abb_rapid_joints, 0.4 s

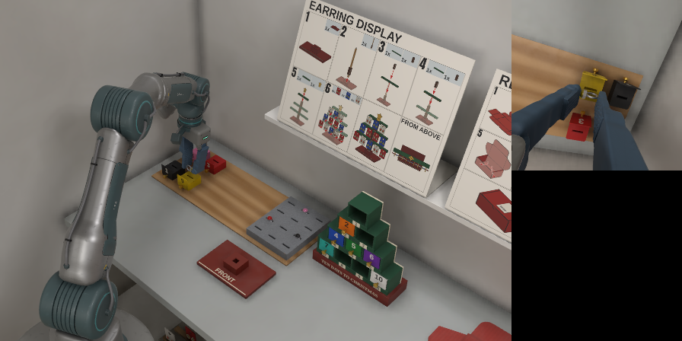R joints -25 36 83 6 63 22, 580 278 66, -6 7 -100, 0 100 7, 27. Torso joints 26. Base. Camera -416 -935 1277, 57 54 -62, 69 -72 0
MoveAbsJ [-24.7,35.8,82.5,5.8,62.9,21.6], vmax, fine, tool0;
g_MoveTo 27.3;
Set_torso [26.4];
Set_base [0.0,0.0,0.0];

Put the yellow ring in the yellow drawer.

MoveAbsJ [-24.6,36.0,82.9,5.9,62.1,21.4], vmax, fine, tool0;
g_MoveTo 22.8;
Set_base [0.0,-0.2,0.0];
